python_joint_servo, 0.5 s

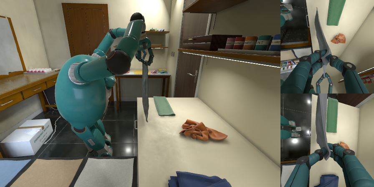R joints 95 71 -34 109 -73 105 -115, 408 -186 1245, 30 24 -92, 95 0 31, 0, tips 0 -7 145, 12 4 147, -12 6 148. L joints 152 70 -115 111 -39 48 50, 410 43 1243, 26 -53 -81, 95 1 31, 0, tips 0 4 145, 12 -5 147, -12 -1 145. Torso joints 483. Base. Camera 262 -971 1347, 12 93 -36, 99 -13 1
right.servo_j([1.664, 1.238, -0.599, 1.905, -1.269, 1.828, -2.000])
right.gripper.move(0.000)
right.move_thumb(0.000, -0.007, 0.145)
right.move_index(0.012, 0.004, 0.147)
right.move_middle(-0.012, 0.006, 0.148)
left.servo_j([2.653, 1.216, -2.002, 1.943, -0.683, 0.832, 0.866])
left.gripper.move(0.000)
left.move_thumb(0.000, 0.004, 0.145)
left.move_index(0.012, -0.005, 0.147)
left.move_middle(-0.012, -0.001, 0.145)
torso.move(0.483)
base.move(0.000, 0.000, 0.000)

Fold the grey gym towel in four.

right.servo_j([1.663, 1.238, -0.600, 1.904, -1.271, 1.828, -2.001])
right.move_thumb(0.000, 0.021, 0.127)
right.move_index(0.012, -0.020, 0.133)
right.move_middle(-0.012, -0.020, 0.133)
left.servo_j([2.652, 1.216, -2.002, 1.939, -0.683, 0.836, 0.864])
left.move_thumb(0.000, -0.024, 0.127)
left.move_index(0.012, 0.020, 0.133)
left.move_middle(-0.012, 0.017, 0.134)
base.move(-0.027, 0.079, -0.029)
